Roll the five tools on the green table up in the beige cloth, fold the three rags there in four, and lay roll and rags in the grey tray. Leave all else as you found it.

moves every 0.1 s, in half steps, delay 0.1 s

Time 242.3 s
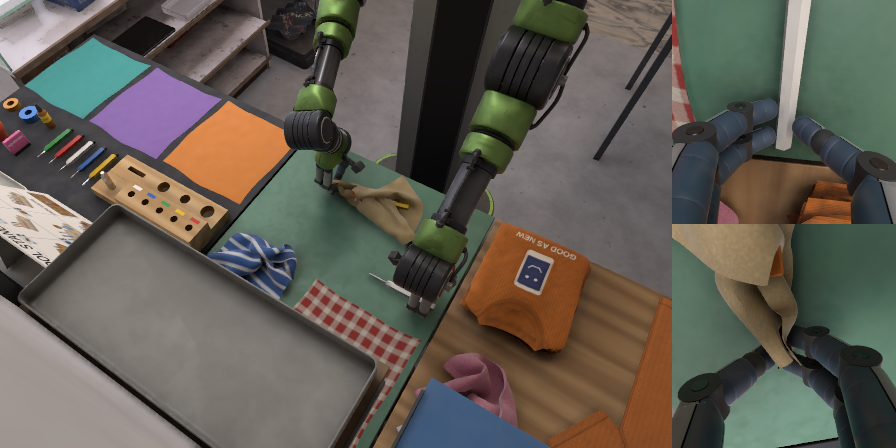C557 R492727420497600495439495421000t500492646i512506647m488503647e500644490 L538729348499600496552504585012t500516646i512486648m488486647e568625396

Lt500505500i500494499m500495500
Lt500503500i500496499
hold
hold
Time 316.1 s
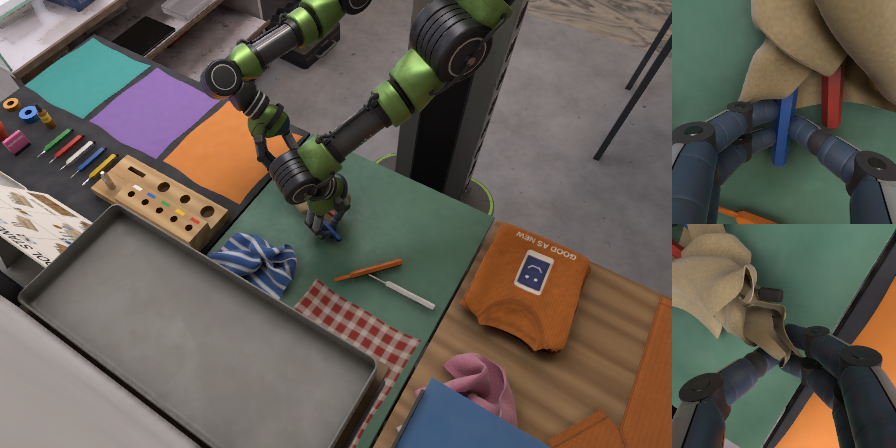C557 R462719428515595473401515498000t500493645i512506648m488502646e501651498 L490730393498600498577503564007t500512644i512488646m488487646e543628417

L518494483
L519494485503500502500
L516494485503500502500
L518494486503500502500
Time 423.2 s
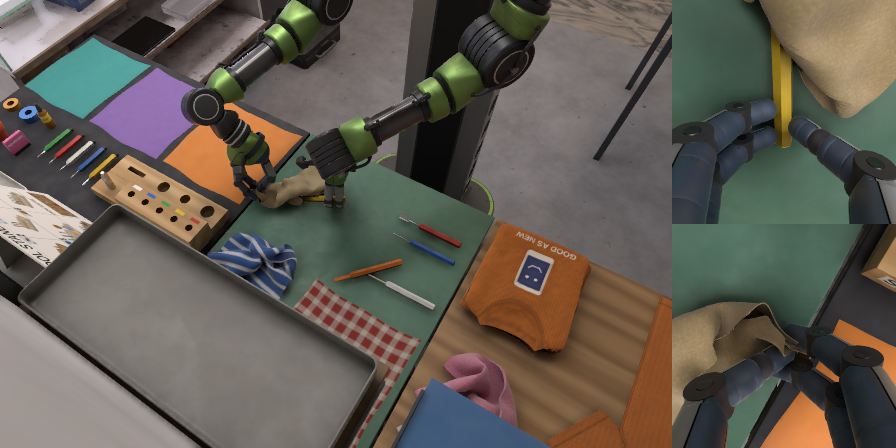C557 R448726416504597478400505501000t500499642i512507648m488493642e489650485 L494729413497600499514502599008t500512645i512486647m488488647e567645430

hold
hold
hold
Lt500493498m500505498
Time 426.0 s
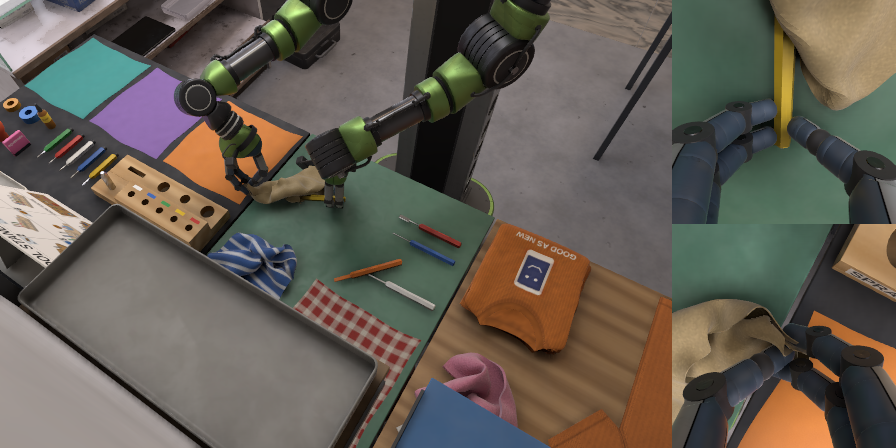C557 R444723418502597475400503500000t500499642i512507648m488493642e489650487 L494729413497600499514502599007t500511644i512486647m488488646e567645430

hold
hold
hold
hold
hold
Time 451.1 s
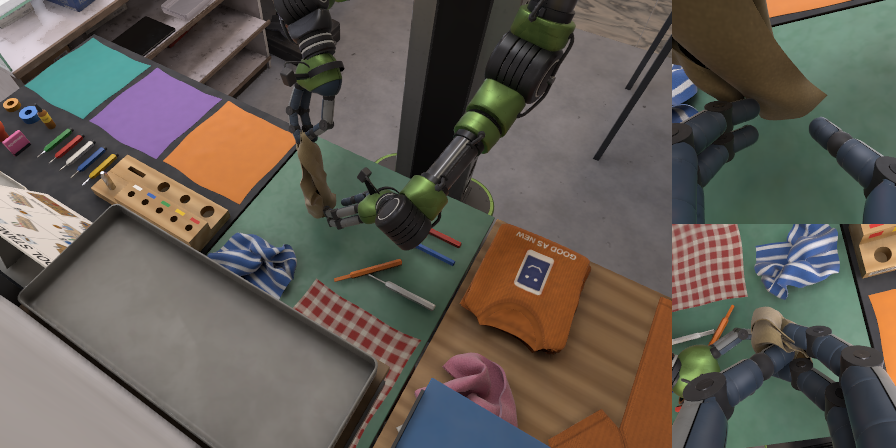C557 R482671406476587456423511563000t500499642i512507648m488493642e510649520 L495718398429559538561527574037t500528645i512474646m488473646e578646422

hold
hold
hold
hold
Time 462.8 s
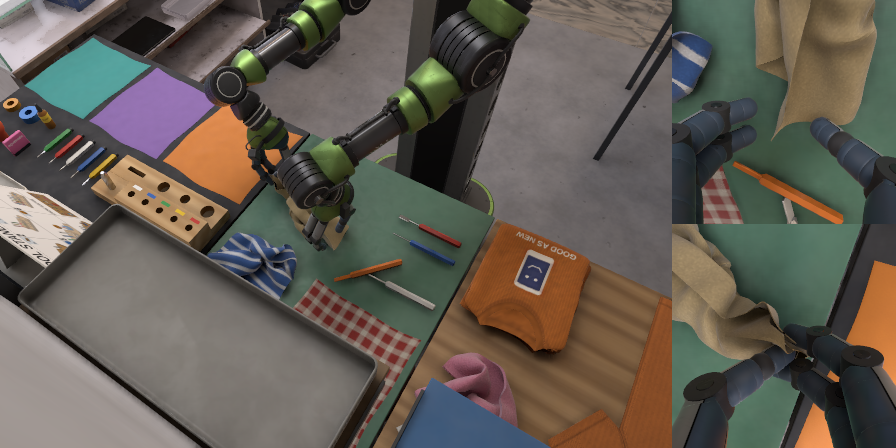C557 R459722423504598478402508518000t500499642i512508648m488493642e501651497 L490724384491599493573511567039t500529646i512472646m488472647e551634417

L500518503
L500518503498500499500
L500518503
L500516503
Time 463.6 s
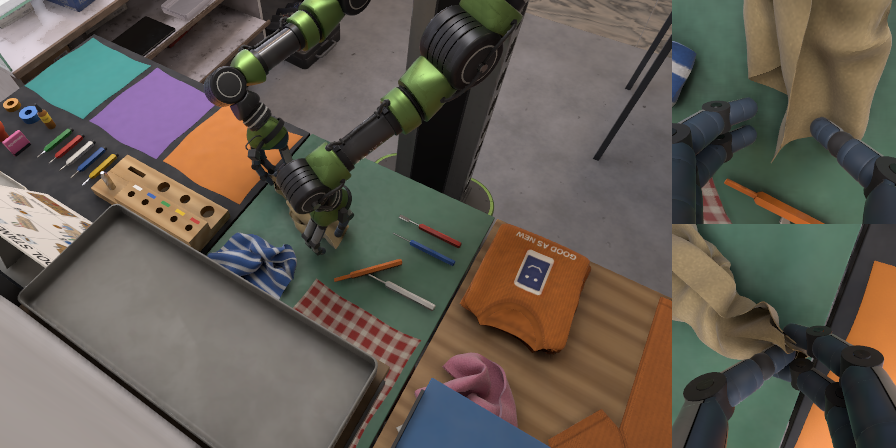C557 R458722423504598478402508518000t500499642i512508648m488493642e501651497 L489729384492599492573511567039t500529646i512472646m488472647e547631415

hold
Lt500501500
Lt500496500i500504500m500504500
Lt500495500i500505500m500505500
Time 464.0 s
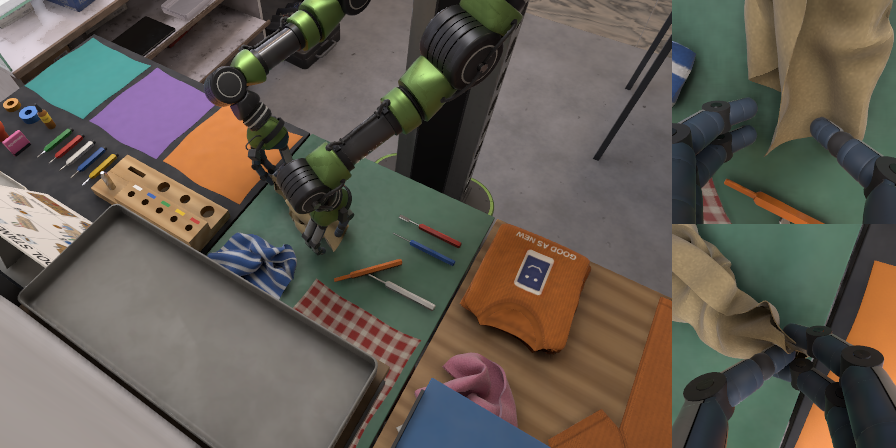C557 R459722423504598478402508518000t500499642i512508648m488493642e501651497 L489729385492599492573511567039t500528645i512473646m488472647e547631415

hold
Lt500495500i500505500m500505500
Lt500495500i500505500m500505500
Lt500495500m500505500
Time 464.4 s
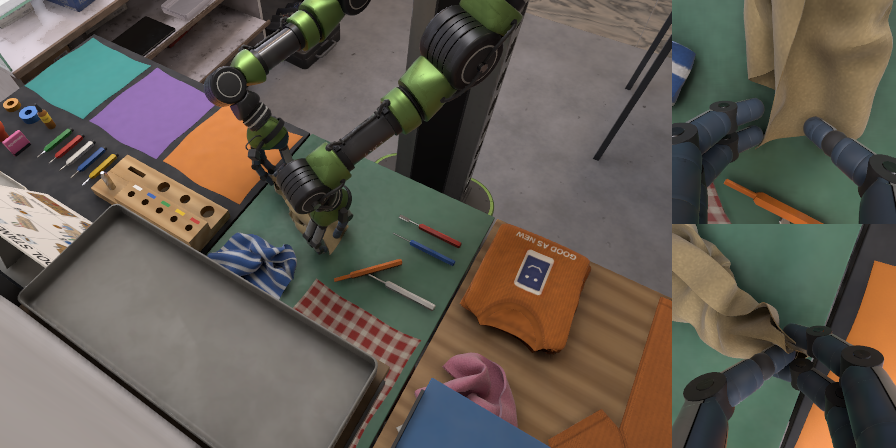C557 R459722423504598478402508518000t500499642i512508648m488493642e501651497 L489729384492599492573511567028t500523645i512478646m488478647e547631415

Lt500495500i500505500m500505500
Lt500495500i500505500m500505500
Lt500495500m500505500
Lt500495500i500505500m500505500
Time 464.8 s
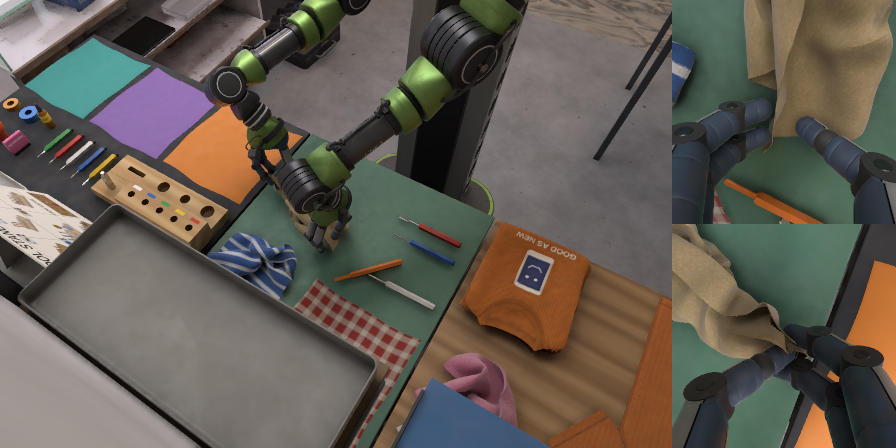C557 R459722423504598478402508518000t500499642i512508648m488493642e501651497 L489729384492599492573511567015t500516646i512484646m488484647e547631415

Lt500495500i500505500m500505500
Lt500495500i500505500m500505500
Lt500495500i500505500m500505500
Lt500495500i500505500m500505500
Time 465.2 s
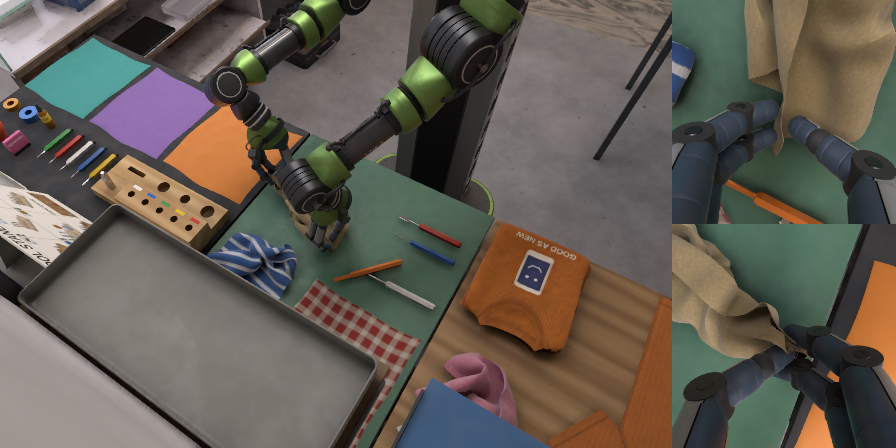C557 R459722423504598478402508518000t500499642i512508648m488493642e501651497 L489729384492599492573511567004t500510646i512489647m488490647e547631415

Lt500495500i500505500m500505500
Lt500495500i500505500m500505500
Lt500495500i500505500m500505500
Lt500494500i500506500m500506500
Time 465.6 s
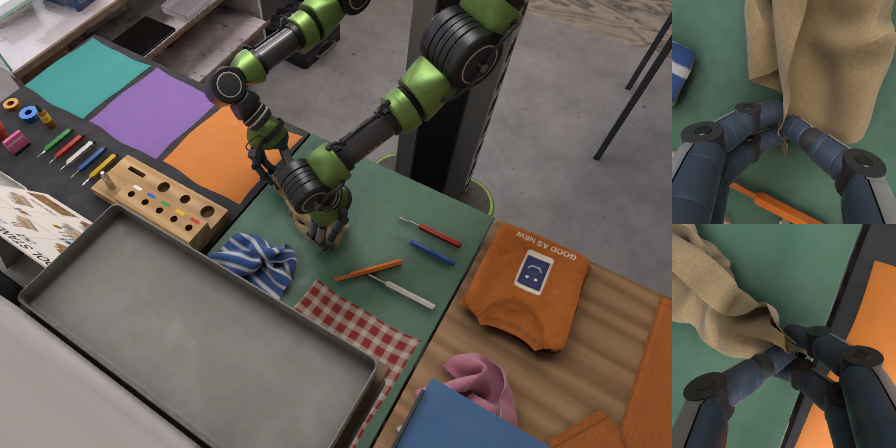C557 R459722423504598478402508518000t500499642i512508648m488493642e501651497 L489729384492599492573511567000t500507646i512493647m488493648e547631415

Lt500498499i500507499m500507499
Lt500493497i500506498m500506498
Lt500486493i500511495m500511495
Lt500480489i500515492m500515492
Lt500479489i500516492m500516492
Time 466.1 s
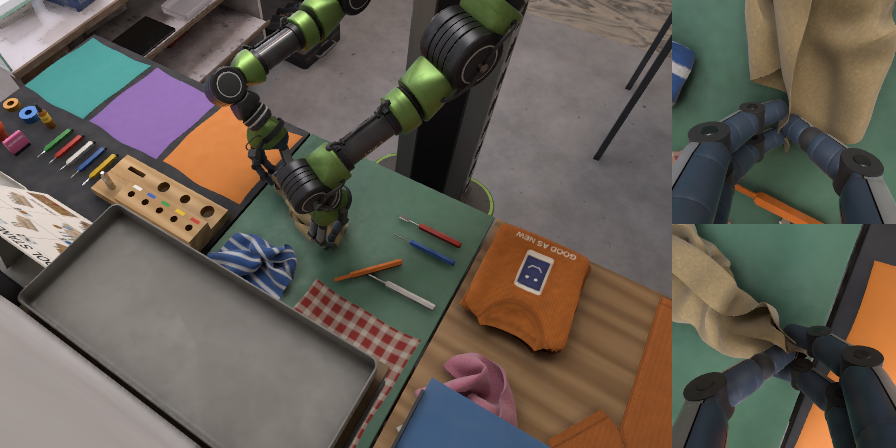C557 R459722423504598478402508518000t500499642i512508648m488493642e501651497 L489729385492599492573511567000t500506647i512495648m488495648e547630415

hold
Li500514493
hold
hold
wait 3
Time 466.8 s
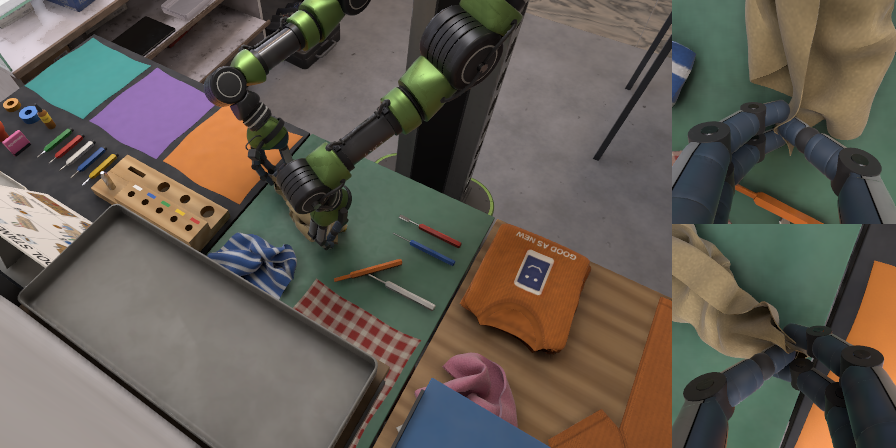C557 R459722423504598478402508518000t500499642i512508648m488493642e501651497 L489729384492599492573511567000t500504646i512495647m488496647e547631415

hold
L502500501
hold
hold
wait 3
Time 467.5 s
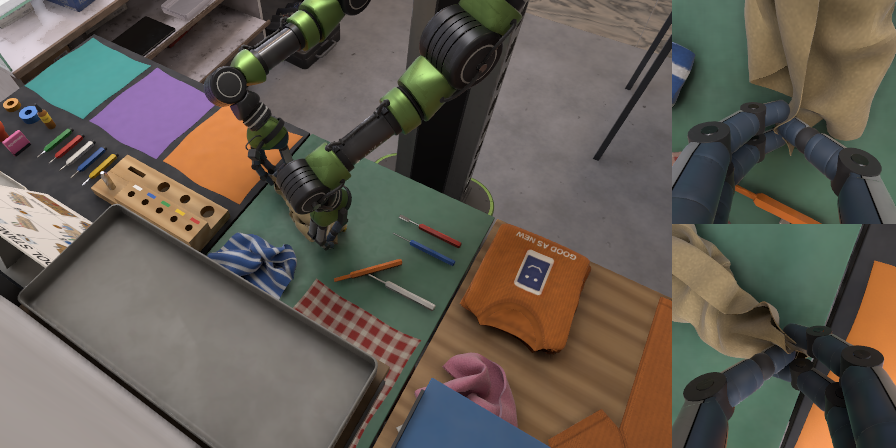C557 R459722423504598478402508518000t500499642i512508648m488493642e501651497 L489729385492599492573511567000t500504646i512495647m488496647e547630415

L507488500500498503500
L510476503499496504500
L515468504500496507500
L516464505500496507500
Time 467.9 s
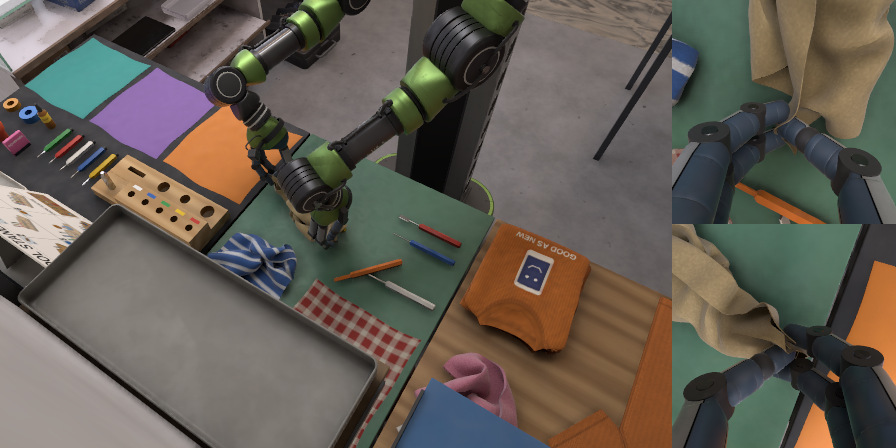C557 R458722423504598478402508518000t500499642i512508648m488493642e501651497 L490727385490599492572512568000t500504646i512495647m488496647e552635418

L516464505501494508500
L515466504500494507500
L515466504500494507500
L512468504501496506500
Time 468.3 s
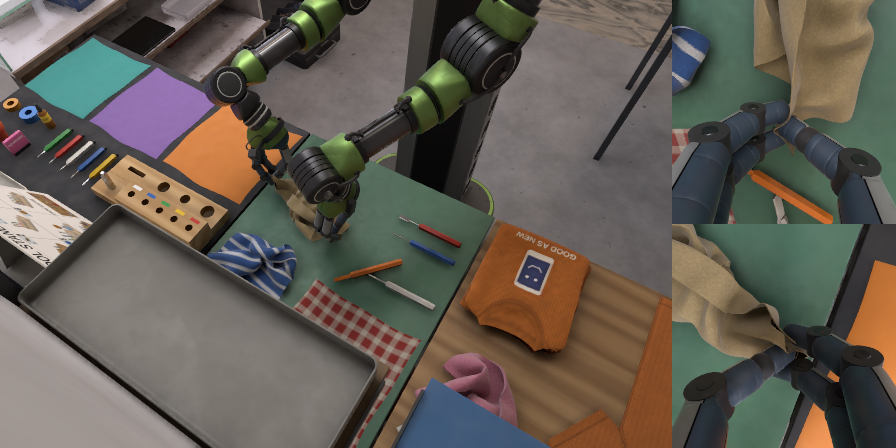C557 R459722423504598478402508518000t500499642i512508648m488493642e501651497 L492721385486599492569516570000t500504646i512495647m488496647e560640421

L510478503m500514493
L506488502
hold
hold
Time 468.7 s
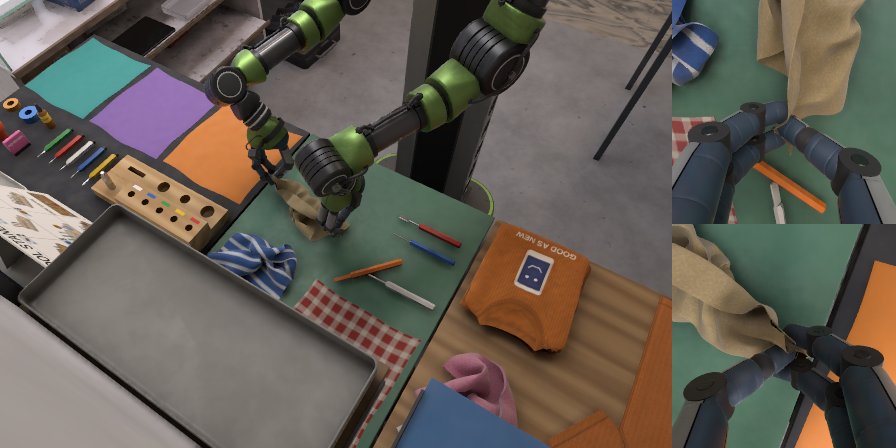C557 R459722423504598478402508518000t500499642i512508648m488493642e501651497 L494717386484598492568517571000t500504646i512495647m488496647e562641422

hold
R502478494496492505500 L506482499492496507500
R502458487491484508500 L511464498485492514500
R505442481488478513500 L518450499480488517500
R506438482488476513500 L520446500481486515500
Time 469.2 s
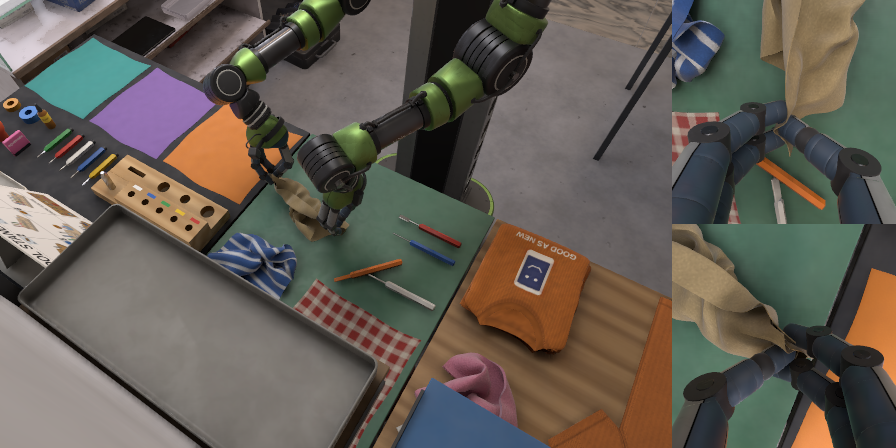C557 R458718422502597476401505512000t500499642i512508648m488493642e501651497 L494714385480597487565523572000t500504646i512495647m488496647e568644426

R507438480488476516500 L518444499482486514500
R505438481489476514500 L517446498484488515500
R506438479486476515500 L516446495484488515500
R506438479486476515500 L519446495485488514500
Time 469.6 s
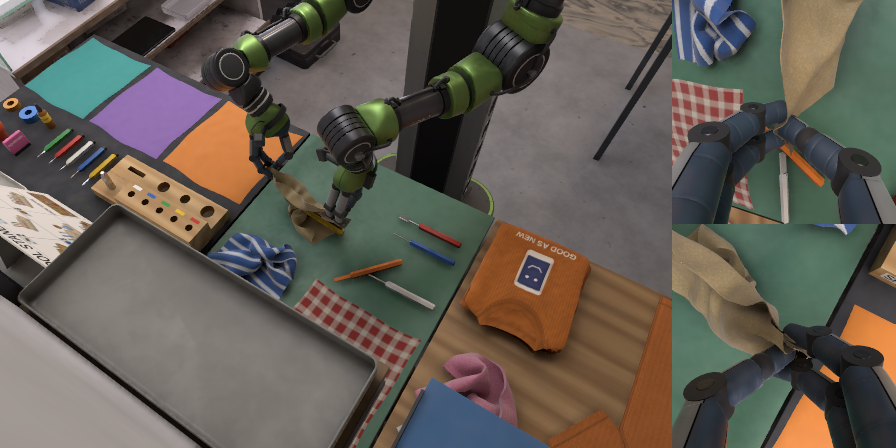C557 R459707418497595469400497498000t500499642i512508648m488493642e502651498 L497704385473593474557537574000t500504646i512495647m488496647e577648431

R507438480485478516500 L518444493485490514500
R507438480485478519500 L520444493485494514500
R509436482485480519500 L519444492486496515500
R512436481484480521500 L522444491488496513500
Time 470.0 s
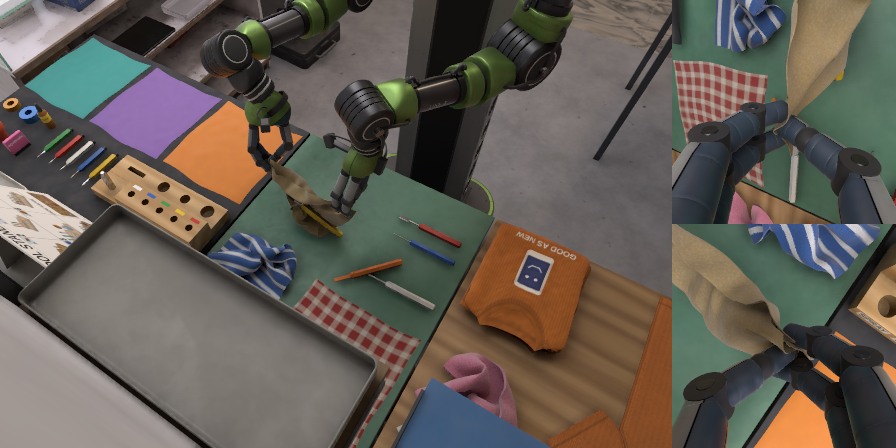C557 R460697414493591460402486485000t500499642i512508648m488493642e503651499 L500694383467588465549548573000t500504646i512495647m488497647e583650435

R513436480484480521500 L520444490488496513500
R513438480484480521500 L521444489486496512500
R512436481484480521500 L520444490486496512500
R510436483484480521500 L520442490485496514500
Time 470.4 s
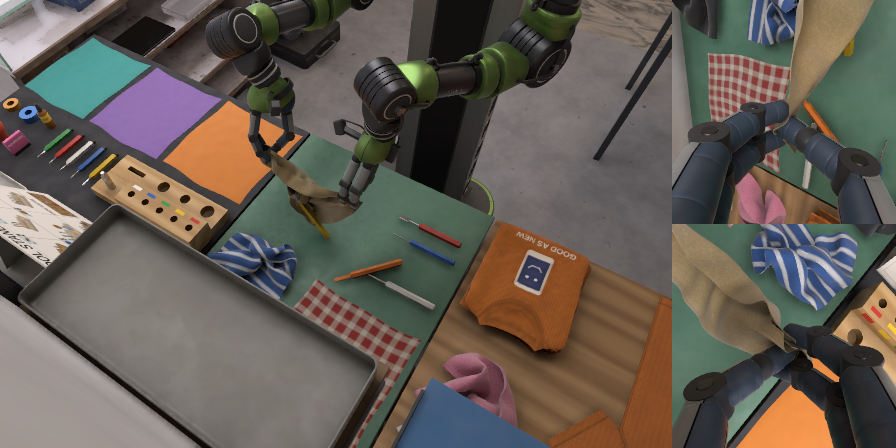C557 R462686410487586450407472475000t500499642i512508648m488493642e504651501 L503685381462582458544557570000t500504646i512496647m488497647e588651438

R509436484486480522500 L519442492488496513500
R509438484486480522500 L516442492488498513500
R509438484484482521500 L513442492488500513500
R506438485483484520500 L513442492486500512500
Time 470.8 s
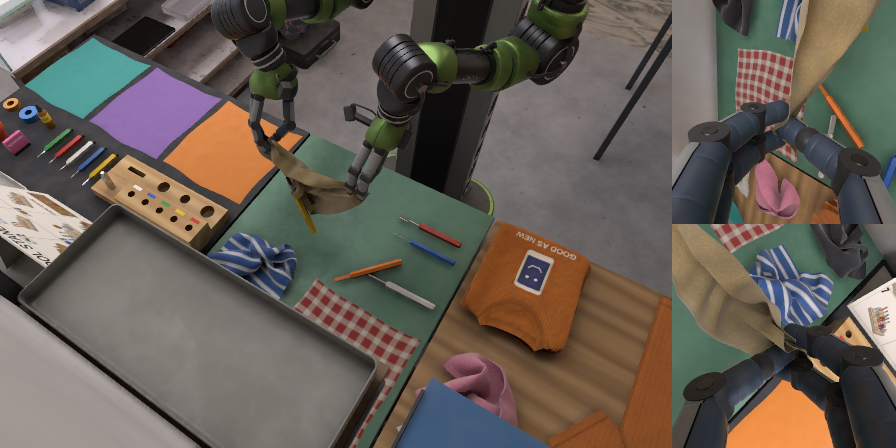C557 R463675407483579441415458468000t500499642i512508648m488492642e504651501 L506675379456575451538565566000t500504646i512496647m488497647e591651440

R506438485484488518500 L514440495486500509500
R507438488484488518500 L514438495486502509500
R507440488484488518500 L511440496486502509500
R506440489484488518500 L511440496484502511500
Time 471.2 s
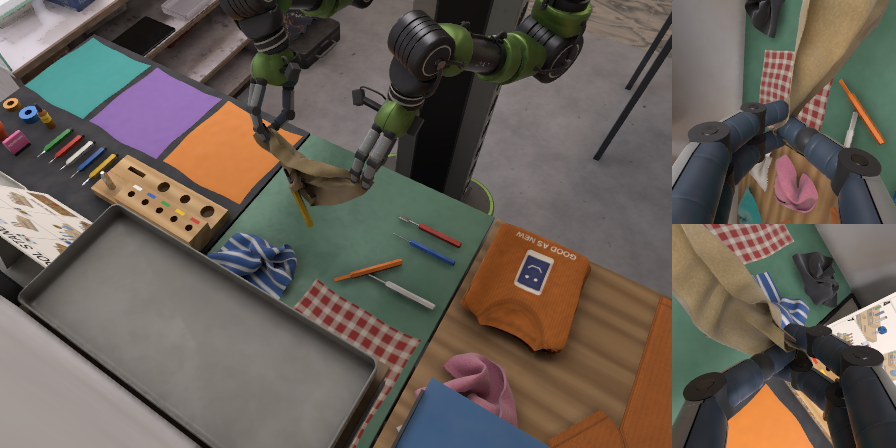C557 R464664404480571433423446466000t500499642i512508648m488492642e504651501 L508664378451568445534572560000t500504646i512496647m488497647e593651441

R506440489484488518500 L510440497484502511500
R503442490484488518500 L510442497487502510500
R502460494 L506458499
L503478500
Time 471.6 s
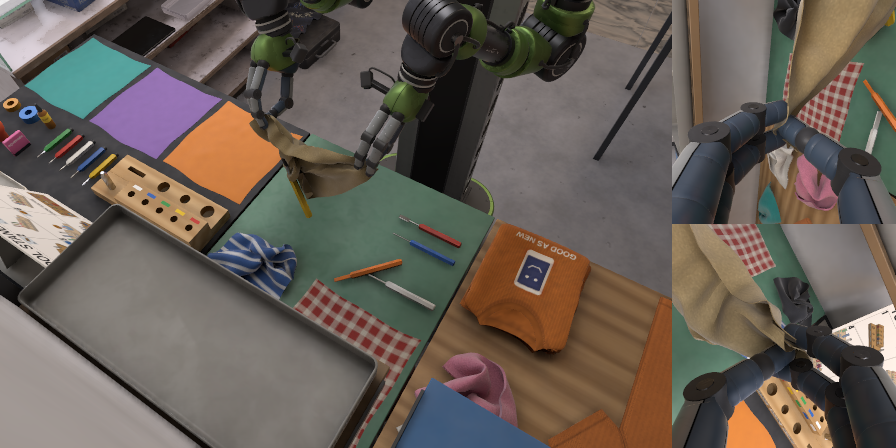C557 R464655402478563426431436466000t500499642i512508648m488492642e504651501 L509655377447561441530579554000t500504646i512496647m488497647e594651442

hold
R502498501499500502500
hold
L502498501499500502500
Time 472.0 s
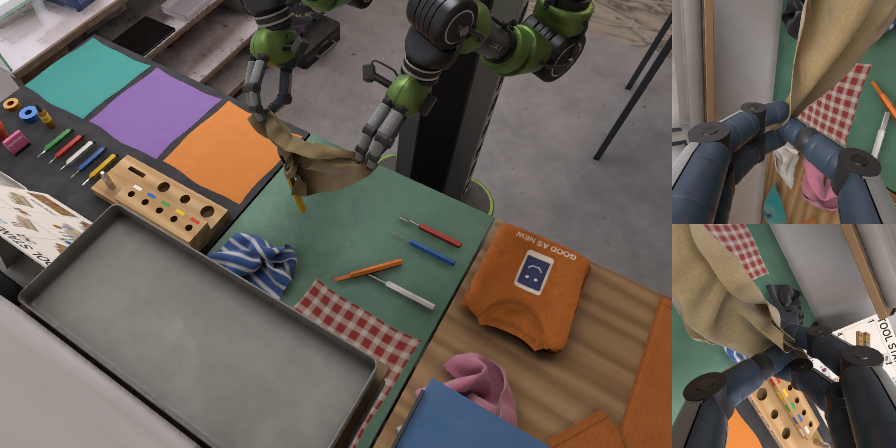C557 R464652402477561424433433467000t500499642i512508648m488492642e504651501 L509652377446560440530580553000t500504646i512496647m488497647e594651442

hold
hold
hold
hold
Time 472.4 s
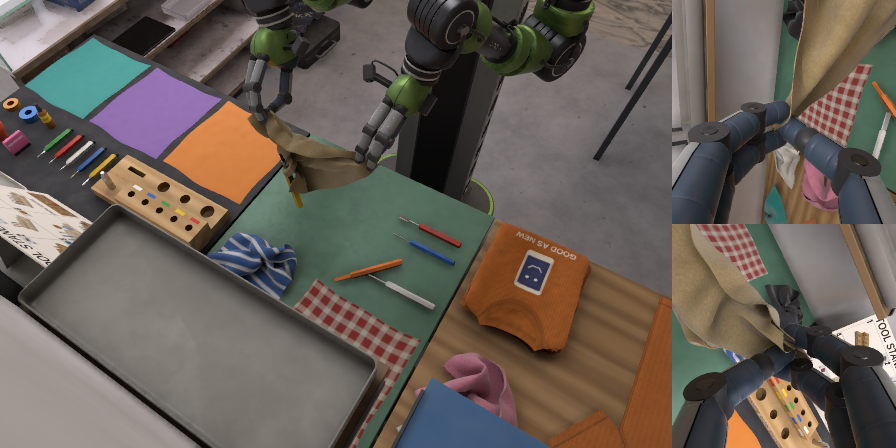C557 R464652402477561424434433467000t500499642i512508648m488492642e504651501 L509652377446559440529580553000t500504646i512496647m488497647e594651442

hold
hold
hold
hold
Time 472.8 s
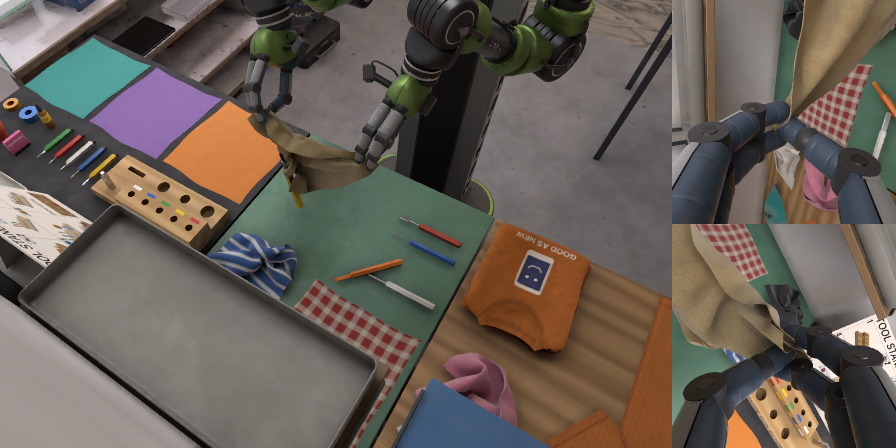C557 R464652402477561424434433467000t500499642i512508648m488492642e504651501 L509652376446559440529580553000t500504646i512496647m488497647e594651442

hold
hold
hold
hold
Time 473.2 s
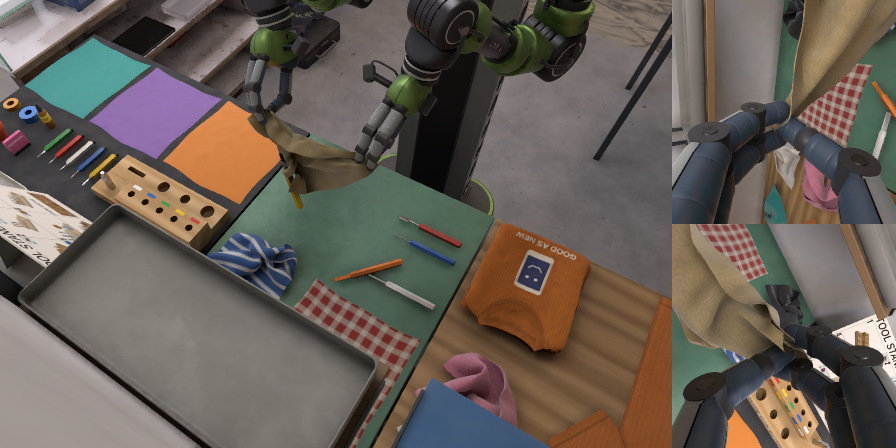C557 R464652402477561424434433467000t500499642i512508648m488492642e504651501 L509652377446559440529580553000t500504646i512496647m488497647e594651442

hold
hold
R499502502 L500502503
R490516500506500499500 L490518500504498495500
R480534497510500500500 L480536497506498492500
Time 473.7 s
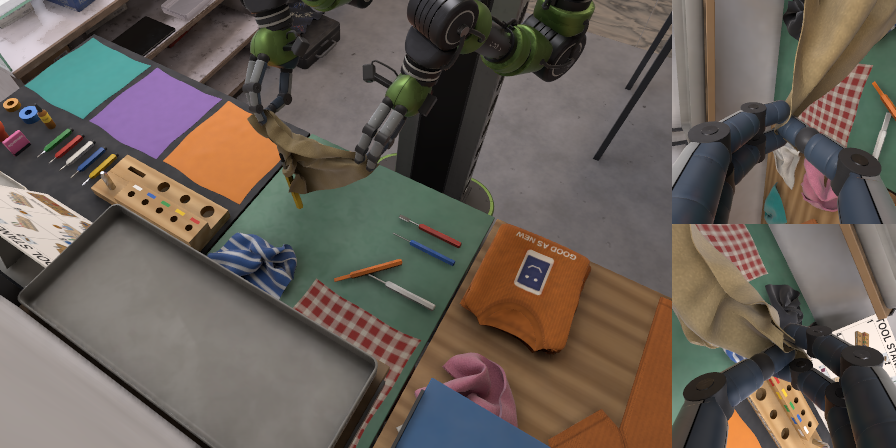C557 R464653402477561424434433466000t500499642i512508648m488492642e504651501 L509653377446560440529580553000t500504646i512496647m488497647e594651442

R474548495513502500500 L471548495510496490500
R472554497514502501500 L471552498510496490500
R480552500514502501500 L476550502510496490500
R485550504514502501500 L482550504510496490500
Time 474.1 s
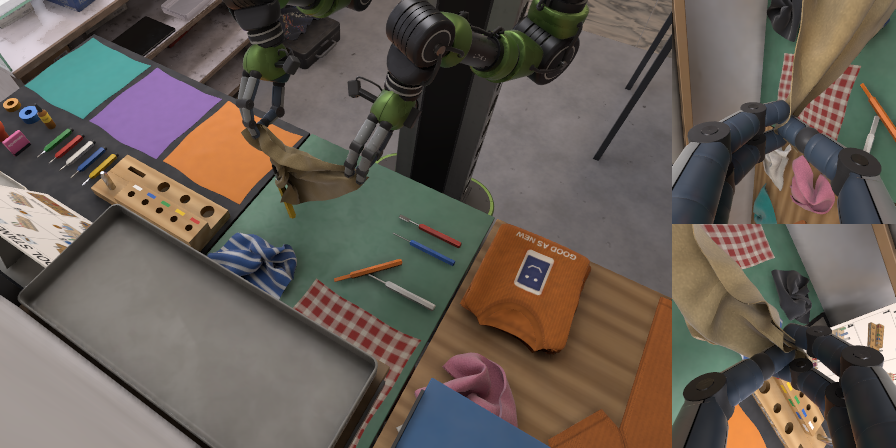C557 R459661401477566429433436462000t500499642i512508648m488492642e503651499 L504661376451565442533575558000t500504646i512496647m488497647e591651440

R490550503514502501500 L489550504510496490500
R495550504514502501500 L492550504512496491500
R499550504514500498500 L498550506512496491500
R504552508514500495500 L502552507512498491500
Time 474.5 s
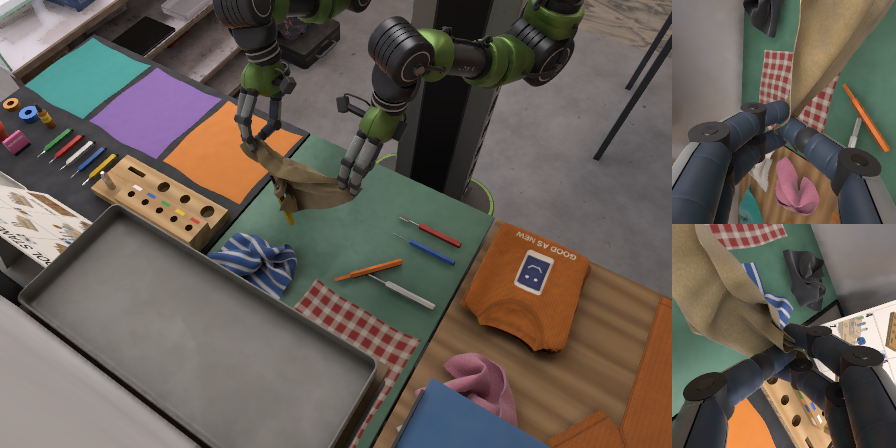C557 R458671401476573436433440457000t500499642i512508648m488492642e502651498 L502671376457573446536568564000t500504646i512496647m488497647e587651438

R508552513512500494500 L508552513510500493500
R511550518512500494500 L511552518512500494500
R515546524510500493500 L516548525512500494500
R517542528510500493500 L518542526512500494500
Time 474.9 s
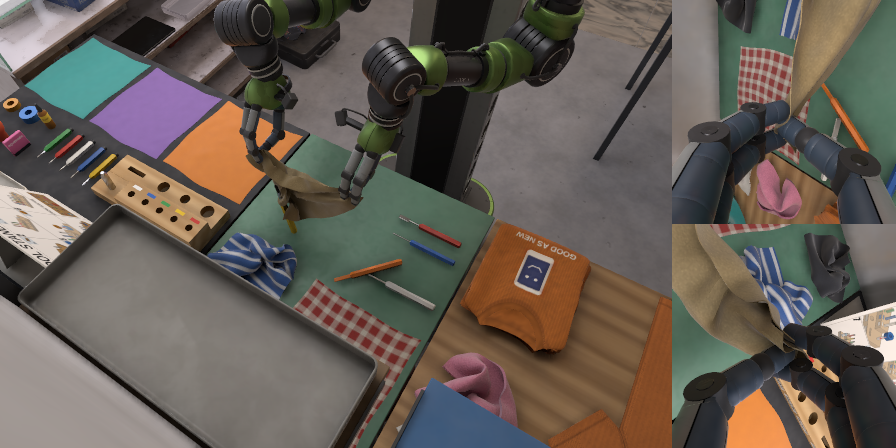C557 R459680404479578441431446452000t500499642i512508648m488492642e502651499 L503680379461578451538562568000t500504646i512496647m488497647e589651438

R517534530509500494500 L520534530509500494500
R519528535 L519528535508500496500
R523524540505500496500 L523524540
R526520545504500498500 L526520545504500498500
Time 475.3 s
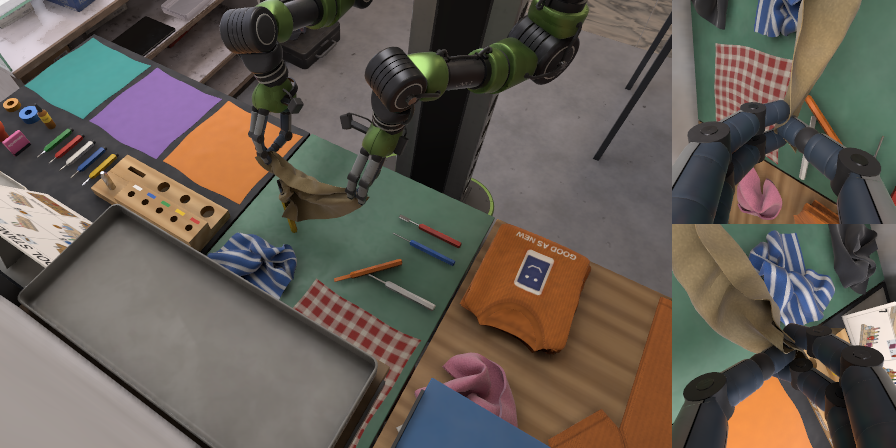C557 R462686409481581445429450450000t500499642i512508648m488492642e505651503 L506686385463581455540558571000t500503646i512496647m488497647e592651441

R528518549504500498500 L528518549504500498500
R530516550504500498500 L530516550
R530518550504500498500 L528518549504500498500
R529520547504500498500 L528520549504500498500
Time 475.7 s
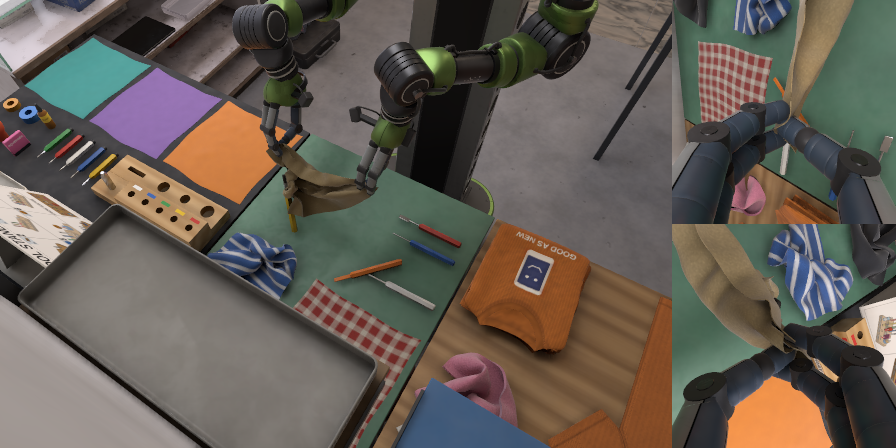C557 R467690418482583447429452449000t500499642i512508648m488492642e510650510 L511689393464583457540556572000t500503646i512496647m488497647e598651445

R528524546504500498500 L528524546505500496500
R525526544505500496500 L526526545507500498500
R525530544507500498500 L525530544507500498500
R525532544508500496500 L524532541507500498500
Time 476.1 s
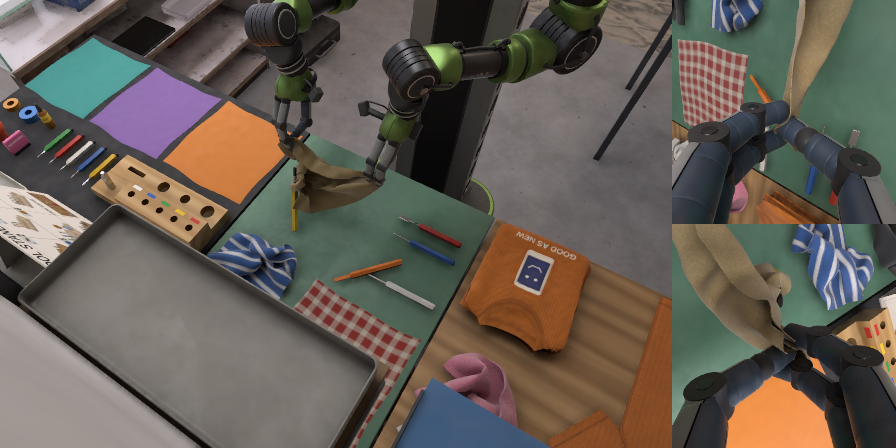C557 R471694426484585449428455448000t500499642i512508648m488492642e514649517 L516694401465585460541553574000t500503646i512495647m488497647e604651448

R524534541 L524534541505500496500
R523536540505500496500 L523536540505502496500
R522538537505500496500 L521538539507500498500
R521538536508500496500 L521540536508500496500
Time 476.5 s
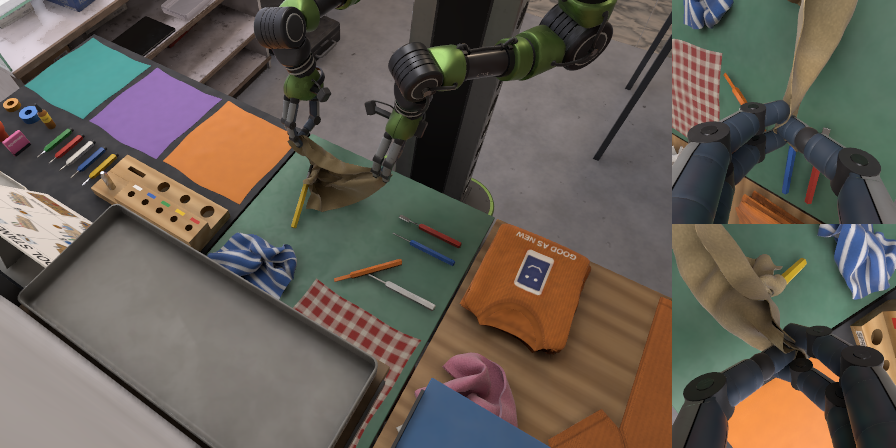C557 R475701432485587452427458446000t500499642i512508648m488493642e517647522 L519700408467587462543549576000t500503646i512495647m488497647e609651449

R519540532509500494500 L519540532509500494500
R517542530512500494500 L517542528512500494500
R515544526512500494500 L515544526512500494500
R513546525512500494500 L515546524512500494500
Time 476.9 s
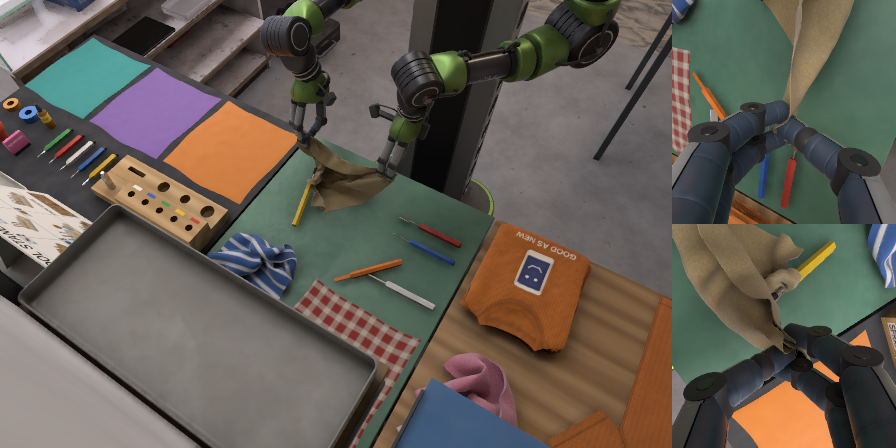C557 R478707437488589457426463444000t500499642i512508648m488493642e518647523 L522707412469589467544544578000t500503646i512495647m488497647e611651450

R513548522513500492500 L515548524513500492500
R513550522513500492500 L513550522513500492500
R511550518513500492500 L511552521513500492500
R510550517512500494500 L510550517512500494500
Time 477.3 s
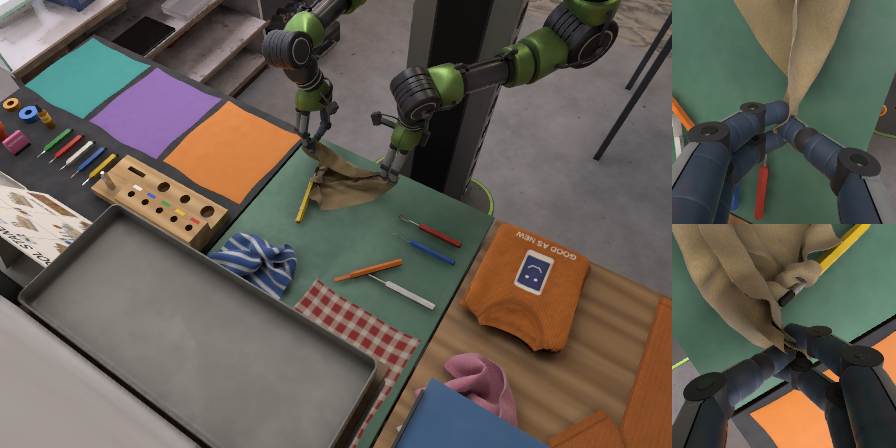C557 R480717442492593465424472441000t500499642i512508648m488493642e518647522 L525717417474593475546535582000t500503645i512495647m488496647e610651450

R506534512 L507534510
R505518506504500498500 L504516505
Lt500483491
hold
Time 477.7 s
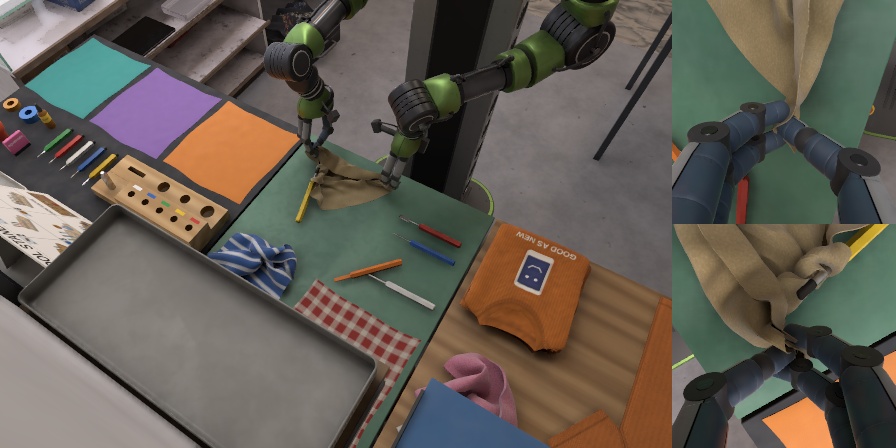C557 R481721443494595468424475440000t500500642i512508648m488493642e517647521 L525721418476594478546531583000t500503645i512495647m488496647e609651449

hold
hold
hold
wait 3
L502508501502500497500
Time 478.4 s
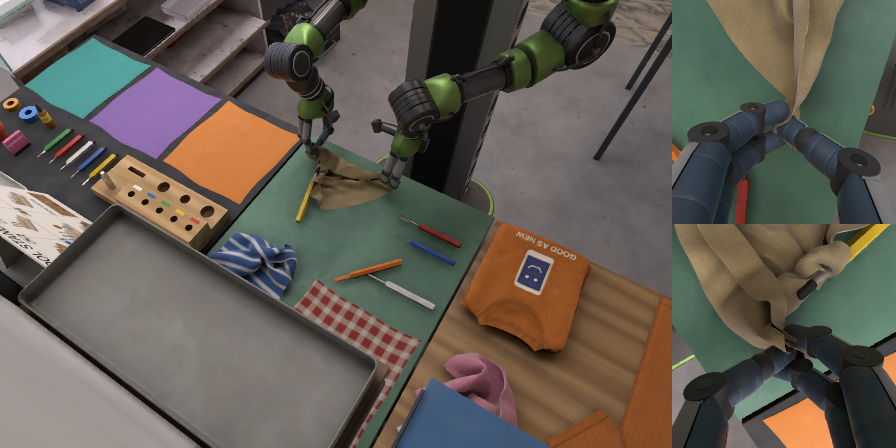C557 R481721443494595468424475440000t500500642i512508648m488493642e517647521 L525721418475594478546531583000t500503645i512495647m488496647e609651449

L503516500506500492500
L504524501507498490500
L504524501507498490500
L504516501
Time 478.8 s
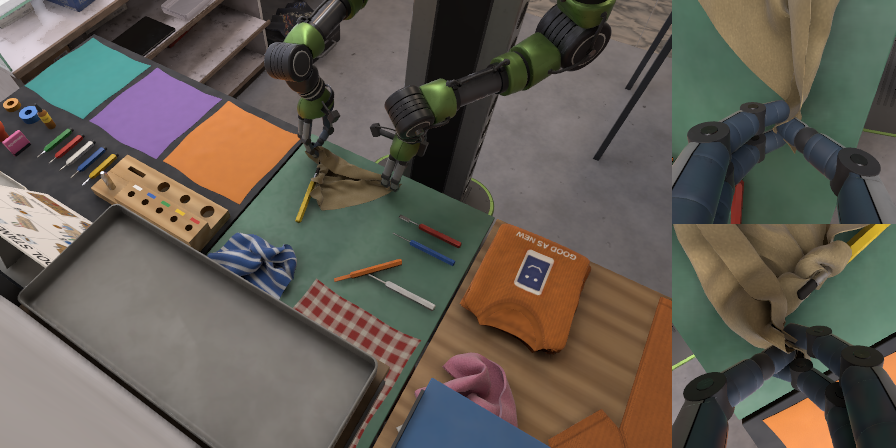C557 R481721443494595468424475440000t500500642i512508648m488493642e517647521 L526725418480596481547526584000t500503645i512495647m488496647e606651448

L502506501502500497500
L502502501501500498500
L502500501
hold
hold
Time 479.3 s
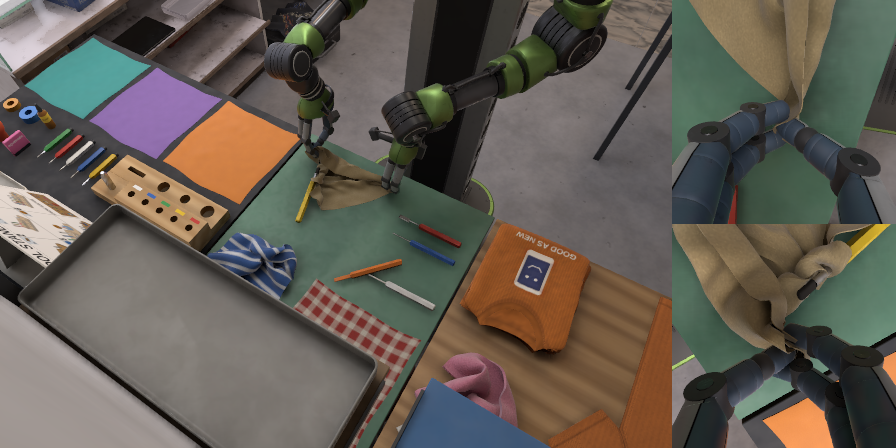C557 R481721443494595468424475440000t500500642i512508648m488493642e517647521 L526726418482597483547524585000t500503645i512495647m488496647e605651448

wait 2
Lt500491495i500507496m500507496
Lt500507499i500494499m500493499
Lt500518500i500485499m500484499
Lt500520501i500484500m500483500
Li500486500m500486500
Lt500506500i500494500m500494500
